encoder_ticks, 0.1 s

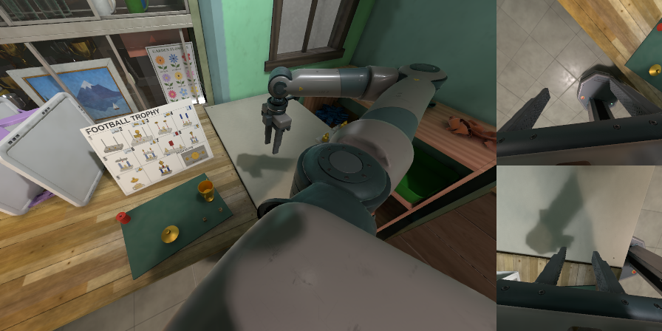R joints 86 105 -89 132 -91 87 148, 309 -540 230, -1 0 -100, -86 51 0, 54. L joints 108 71 -83 130 -69 105 -97, 410 365 396, 0 0 -100, 37 -93 0, 128. Torso joints 846. Base. Head -55 50. Camera 97 -64 708, 37 -53 -76, -82 -57 0
3024,3238,1035,3545,1008,3041,3728,54,3282,2860,1103,3526,1260,3238,950,128,846,0,0,2048,1421,2613

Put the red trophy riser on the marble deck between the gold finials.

3003,3095,1028,3577,979,3022,3734,54,3282,2860,1103,3526,1260,3238,950,128,846,0,0,2048,1422,2613
